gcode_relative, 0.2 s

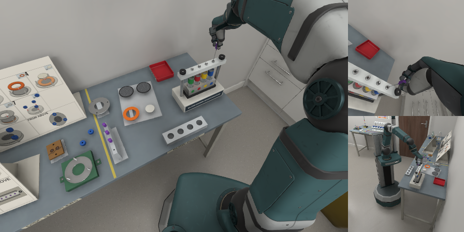R 606 164 1076, 10 -12 -99, 89 46 4, 5, tips 15 36 124, 24 57 125, 6 56 125. Base. Camera 7 190 1462, 51 13 -85, 25 -97 0

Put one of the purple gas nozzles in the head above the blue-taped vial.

G91 G1 X0.0 Y0.1 Z-5.2 A0.0 B0.0 C0.0 S0.0
